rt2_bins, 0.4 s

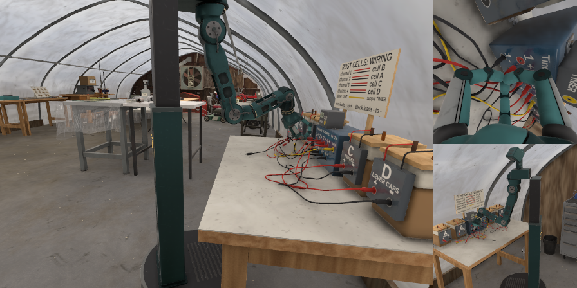R 546 -91 98, 52 -43 -74, -1 -87 50, 1, tips 0 -11 137, 5 3 134, -9 5 138. Base. Camera -205 -926 327, 31 92 -25, 95 -32 2

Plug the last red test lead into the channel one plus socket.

0 136 124 128 128 128 128 255 128 128 128 128 128 128 128 128 128 128 128 128
